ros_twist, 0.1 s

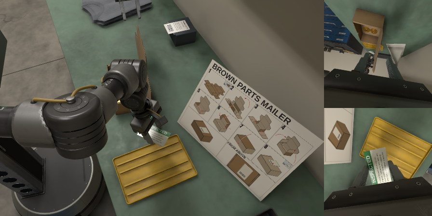R 592 -254 124, 22 -16 -96, -66 -75 -2, 57. L 606 234 245, -1 -79 -61, 100 0 0, 50. Base. Camera 520 -661 899, 13 54 -83, 97 -23 0

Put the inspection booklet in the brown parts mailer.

right_twist: {linear: {x: -0.107, y: 0.117, z: 0.001}, angular: {x: -0.02, y: -0.16, z: 1.06}}
right_gripper: {position: 0.047}
left_twist: {linear: {x: 0.000, y: 0.000, z: 0.000}, angular: {x: 0.00, y: 0.00, z: 0.00}}
left_gripper: {position: 0.050}
cmd_vel: {linear: {x: 0.000, y: 0.000}, angular: {z: 0.00}}
